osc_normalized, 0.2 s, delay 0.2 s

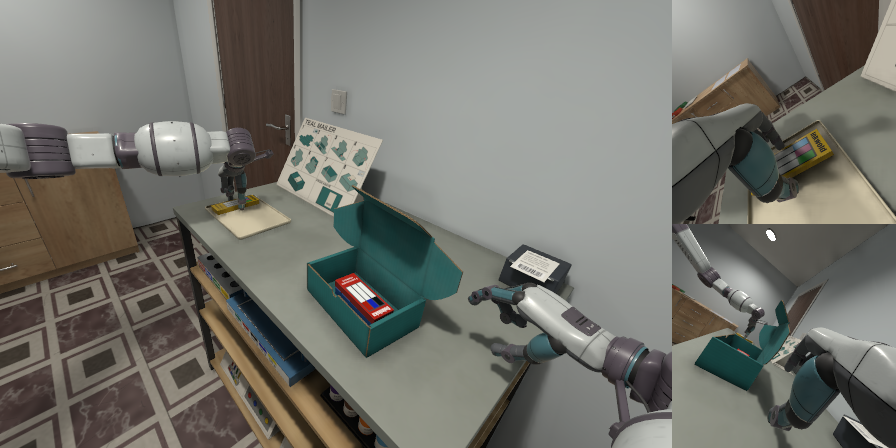R 834 -280 101, 14 65 -75, 16 73 67, 45, tips 21 13 153, 21 103 155, 9 54 93. L 780 588 30, 1 0 -100, 1 -100 0, 36, tips 22 -19 154, 21 -96 155, 9 -55 92. Base. Camera 346 -378 509, 61 63 -48, 74 -67 5

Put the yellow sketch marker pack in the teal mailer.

[0.000, 0.000, 0.000, 0.000, 0.000, 0.000, 0.24, 0.000, 0.000, 0.000, 0.000, 0.000, 0.000, 0.000, 0.000, 0.000, 0.000, -0.010, -0.020, 0.000, 0.000, 0.000, 0.40, 0.000, 0.000, 0.000, 0.000, 0.000, 0.000, 0.000, 0.000, 0.000, 0.000, 0.000, 0.000]
